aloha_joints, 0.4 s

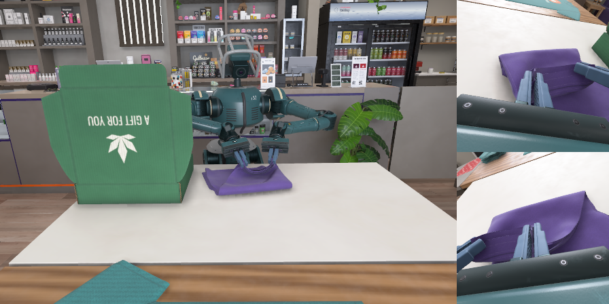R joints 98 43 -111 122 -161 68 -72, 551 -130 76, 90 9 -43, 2 -99 -15, 6. L joints 78 32 -88 112 19 -52 71, 556 -11 77, 79 -47 -40, -51 -86 -1, 7. Torso joints 248. Base. Camera 1609 -460 472, -92 24 -30, 25 97 -2
[1.357, 0.561, -1.536, 1.947, 0.326, -0.916, 1.231, 0.06, 1.714, 0.746, -1.936, 2.132, -2.814, 1.191, -1.264, 0.06, 0.248, 0.000, 0.000, 0.000]

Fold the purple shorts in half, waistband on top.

[1.312, 0.586, -1.538, 2.017, 0.265, -0.955, 1.259, 0.06, 1.734, 0.729, -2.006, 2.192, -2.857, 1.242, -1.183, 0.06, 0.248, 0.000, 0.000, 0.000]
